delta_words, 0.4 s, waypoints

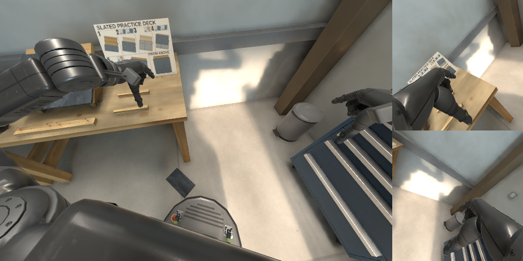R 380 289 226, 6 97 25, 24 -26 94, 72, tips 15 -12 123, 15 106 124, 6 44 75, -10 40 66, -22 38 60. L -181 288 373, 6 97 25, -25 25 -93, 72, tips 15 13 123, 15 -106 123, 6 -43 74, -10 -40 67, -21 -39 60. Base. Head 15 50. Camera 1301, -3 83 56, 100 3 0

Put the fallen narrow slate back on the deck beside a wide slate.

R left 2 up 1 ccw 1 close 1t500500500i500500500m500500499r500500500l500500500 L left 2 down 1 tipaway 0 close 1t500500500i499500500m500500501r500500500l500500501 B509468488
